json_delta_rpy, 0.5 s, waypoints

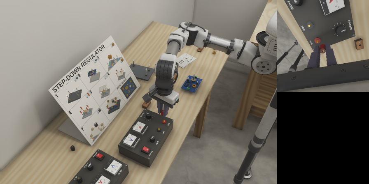R 458 455 111, 0 1 -100, 100 2 0, 16. Base. Camera 43 1054 930, 48 -53 -70, -76 -65 -4

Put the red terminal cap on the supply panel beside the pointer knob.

{"arm": {"position": {"x": -14.4, "y": 9.5, "z": -12.0}, "rotation": {"roll": 0.0, "pitch": 0.0, "yaw": 2.5}, "grip": 0.00}, "base": {"forward": -0.1, "left": 0.1, "turn_left": 0.0}}
